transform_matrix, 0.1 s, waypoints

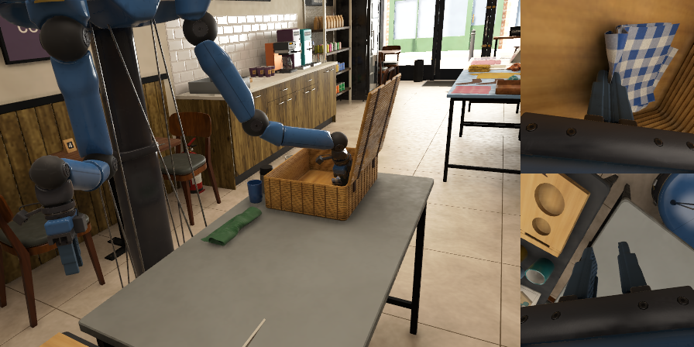R 316 -396 967, 13 -5 -99, -85 50 -14, 29. L 331 674 828, -12 42 -90, -25 86 44, 3. Base. Camera 1214 -612 1451, -69 64 -34, 69 72 -7
right matrix: -0.504 -0.853 0.135 0.316 -0.863 0.503 -0.048 -0.396 -0.027 -0.140 -0.990 0.967; gripper: 0.029
left matrix: -0.961 -0.248 -0.121 0.331 -0.276 0.863 0.423 0.674 -0.001 0.440 -0.898 0.828; gripper: 0.003
base: 0.000 0.000 0.000

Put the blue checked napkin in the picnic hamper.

right matrix: -0.504 -0.853 0.134 0.316 -0.863 0.503 -0.048 -0.396 -0.027 -0.140 -0.990 0.967
left matrix: -0.961 -0.248 -0.120 0.326 -0.275 0.867 0.414 0.689 0.001 0.431 -0.902 0.828; gripper: 0.000
